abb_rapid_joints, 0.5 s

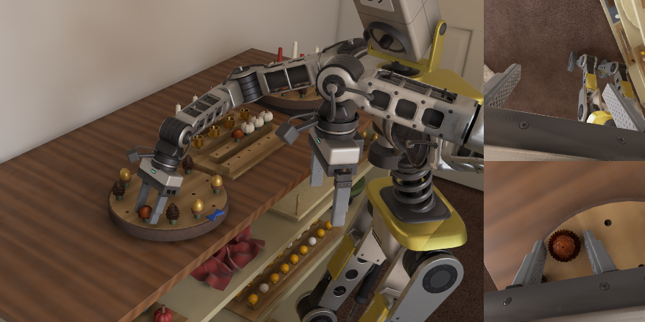R joints 66 28 -77 79 -120 63 21, 577 -97 57, 36 21 -91, 50 -86 0, 50. L joints 7 115 19 119 125 -99 35, 296 341 356, 0 0 -100, 0 -100 0, 110. Torso joints 422. Base. Camera 608 1184 914, -17 -86 -49, -98 18 3
T_ROB_R: MoveAbsJ [65.9,28.5,-77.4,79.3,-119.5,63.1,21.2], vmax, fine, tool0;
T_ROB_R: g_MoveTo 49.9;
T_ROB_L: MoveAbsJ [6.6,115.2,19.4,119.1,125.0,-98.6,34.7], vmax, fine, tool0;
T_ROB_L: g_MoveTo 110.0;
Set_torso [422.5];
Set_base [0.0,0.0,0.0];

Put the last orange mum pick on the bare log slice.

T_ROB_R: MoveAbsJ [69.9,36.0,-74.4,90.3,-115.1,69.8,21.6], vmax, fine, tool0;
T_ROB_R: g_MoveTo 52.9;
